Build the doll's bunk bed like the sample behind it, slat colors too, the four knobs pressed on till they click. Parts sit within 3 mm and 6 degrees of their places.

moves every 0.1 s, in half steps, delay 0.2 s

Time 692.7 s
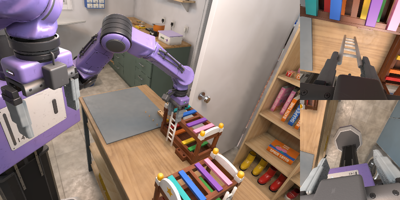C532 R459566331500600500450500414094e391536289 L547641437500600500551500414049e482543406

L536514486
hold
hold
hold
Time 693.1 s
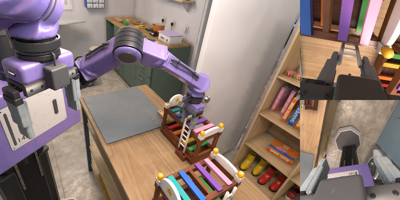C532 R459566331500600500450500414094e391536289 L561645431500600500551500414049e490550407

hold
L500514500500498500500
L502526501
L500532500
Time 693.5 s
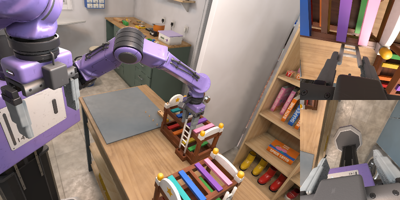C532 R459566331500600500450500414094e391536289 L561645431501600500551499414049e490550407

L500526500
L500524500
L500524500
L500524500
